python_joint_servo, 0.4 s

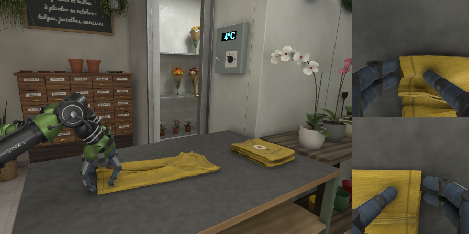R joints -23 10 105 -9 -77 -167, 545 -44 824, -1 0 -100, -99 -15 1, 34, tips 0 -26 146, 12 25 147, -12 25 147. L joints -20 8 108 -12 -78 -163, 539 77 824, -1 0 -100, 100 -3 -1, 33, tips 0 26 145, 12 -24 146, -12 -25 146. Torso joints 555. Base. Camera 571 -671 1166, 31 93 -22, 95 -32 1
right.servo_j([-0.400, 0.179, 1.839, -0.164, -1.345, -2.911])
right.gripper.move(0.034)
right.move_thumb(0.000, -0.026, 0.146)
right.move_index(0.012, 0.025, 0.147)
right.move_middle(-0.012, 0.025, 0.147)
left.servo_j([-0.350, 0.139, 1.891, -0.205, -1.370, -2.852])
left.gripper.move(0.033)
left.move_thumb(0.000, 0.026, 0.145)
left.move_index(0.012, -0.024, 0.146)
left.move_middle(-0.012, -0.025, 0.146)
torso.move(0.555)
base.move(0.000, 0.000, 0.000)

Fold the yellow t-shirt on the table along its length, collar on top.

right.servo_j([-0.401, 0.173, 1.826, -0.166, -1.326, -2.908])
right.move_thumb(0.000, -0.025, 0.145)
right.move_middle(-0.012, 0.025, 0.146)
left.servo_j([-0.347, 0.132, 1.880, -0.205, -1.352, -2.851])
left.gripper.move(0.034)
left.move_thumb(0.000, 0.026, 0.146)
left.move_index(0.012, -0.025, 0.146)
